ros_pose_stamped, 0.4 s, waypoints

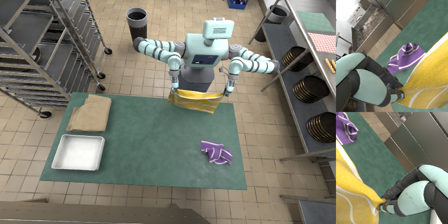R 460 -265 301, 0 0 -100, 100 3 0, 0, tips 12 32 105, 18 43 106, 4 42 106. L 478 80 300, 0 0 -100, -100 5 0, 0, tips 13 -32 105, 18 -43 106, 5 -42 105. Base. Camera 1022 -376 1147, -43 7 -90, 2 100 7
right_pose: {position: {x: 0.4598, y: -0.2651, z: 0.3013}, orientation: {x: -0.696, y: -0.718, z: 0.002, w: 0.000}}
right_gripper: {position: 0.0000}
right_thumb: {thumb_x: 0.0123, thumb_y: 0.0322, thumb_z: 0.1055}
right_index: {index_x: 0.0178, index_y: 0.0429, index_z: 0.1057}
right_middle: {middle_x: 0.0037, middle_y: 0.0415, middle_z: 0.1060}
left_pose: {position: {x: 0.4781, y: 0.0804, z: 0.3003}, orientation: {x: -0.689, y: 0.725, z: 0.001, w: 0.000}}
left_gripper: {position: 0.0000}
left_thumb: {thumb_x: 0.0125, thumb_y: -0.0325, thumb_z: 0.1046}
left_index: {index_x: 0.0178, index_y: -0.0428, index_z: 0.1056}
left_middle: {middle_x: 0.0048, middle_y: -0.0420, middle_z: 0.1055}
base: {forward: 0.0000, left: 0.0000, turn_left: 0.000}

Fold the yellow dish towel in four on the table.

right_pose: {position: {x: 0.4593, y: -0.2634, z: 0.3017}, orientation: {x: -0.696, y: -0.718, z: 0.002, w: 0.000}}
right_thumb: {thumb_x: 0.0150, thumb_y: 0.0559, thumb_z: 0.0956}
right_index: {index_x: 0.0162, index_y: 0.0271, index_z: 0.0981}
right_middle: {middle_x: 0.0040, middle_y: 0.0339, middle_z: 0.1016}
left_pose: {position: {x: 0.4775, y: 0.0807, z: 0.3008}, orientation: {x: -0.689, y: 0.725, z: 0.001, w: 0.001}}
left_gripper: {position: 0.0002}
left_thumb: {thumb_x: 0.0150, thumb_y: -0.0533, thumb_z: 0.0959}
left_index: {index_x: 0.0162, index_y: -0.0282, index_z: 0.0988}
left_middle: {middle_x: 0.0044, middle_y: -0.0356, middle_z: 0.1021}
base: {forward: 0.0000, left: -0.0001, turn_left: 0.000}
